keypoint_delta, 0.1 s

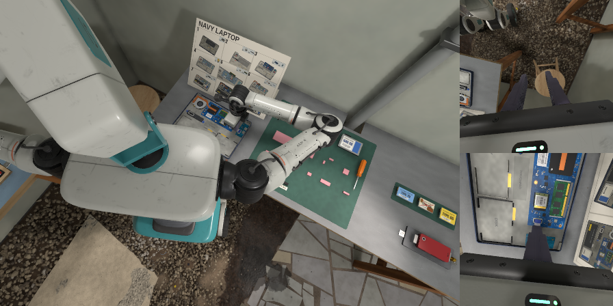R 51 914 437, 0 100 1, 54 -1 84, 0. L -540 725 478, 1 100 1, -99 1 11, 42. Base. Camera 940, 3 95 32, 100 -3 0

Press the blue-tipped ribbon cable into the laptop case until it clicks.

R501505500496500494501500502 L501500503499500498499500498 B500500500
